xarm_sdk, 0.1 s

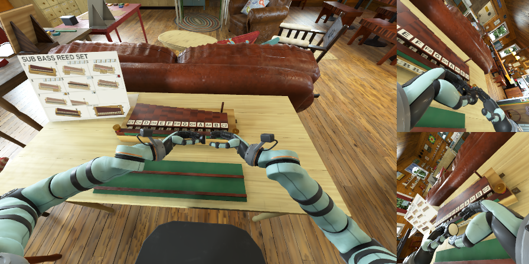R 411 -26 960, 5 100 -2, 88 -6 -48, 47, tips 12 9 104, 20 69 105, 6 69 105. L 412 26 960, 5 -100 -2, -88 -5 48, 9, tips 12 -28 104, 20 -48 105, 5 -51 105. Base. Camera 156 4 1330, 61 4 -79, 6 -100 -1
right.set_servo_cartesian([411.5, -26.1, 959.9, -92.6, -61.3, -0.8])
right.set_gripper_position(501)
right.move_thumb(12.3, 9.1, 104.3)
right.move_index(20.0, 69.0, 105.0)
right.move_middle(5.7, 69.4, 105.4)
left.set_servo_cartesian([411.8, 25.7, 959.7, 92.5, -61.3, 0.4])
left.set_gripper_position(95)
left.move_thumb(12.2, -27.8, 104.0)
left.move_index(20.1, -48.2, 105.4)
left.move_middle(4.8, -50.6, 105.0)
base.move(0.0, 0.0, 0.0)

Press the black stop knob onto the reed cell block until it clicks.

right.set_servo_cartesian([410.8, -9.9, 960.3, -93.7, -61.3, -0.6])
right.set_gripper_position(488)
right.move_thumb(12.3, 9.6, 104.3)
right.move_index(20.0, 68.2, 105.0)
right.move_middle(5.7, 68.6, 105.4)
left.set_servo_cartesian([411.8, 26.0, 959.7, 92.4, -61.3, 0.4])
left.set_gripper_position(0)
left.move_thumb(14.3, -42.9, 98.9)
left.move_index(18.6, -40.7, 102.6)
left.move_middle(5.3, -43.2, 101.9)
